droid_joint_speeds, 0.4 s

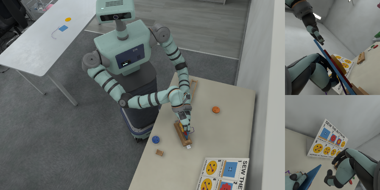R joints 72 -1 -36 67 37 -112 96, 604 66 221, 17 -3 -98, 97 -16 18, 10, tips 14 23 90, 14 55 92, 5 37 62. L joints 23 23 -25 93 7 -14 33, 587 99 112, 66 -39 -64, -61 22 -76, 0, tips 14 -31 90, 16 -43 91, 6 -38 53. Torso joints 279. Base. Camera 878 -208 1149, -52 15 -84, 45 89 -12

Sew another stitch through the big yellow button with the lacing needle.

[0.00, 0.00, 0.00, 0.00, 0.00, 0.00, 0.00, 0.87, 0.000, 0.000, 0.000, 0.000, 0.000, 0.000, 0.000, 0.000, 0.000, 0.00, 0.00, 0.00, 0.00, 0.00, 0.00, 0.00, 0.89, -0.002, 0.026, 0.005, -0.003, -0.033, 0.004, 0.000, 0.002, 0.019, 0.000, 0.000, 0.000, 0.000]
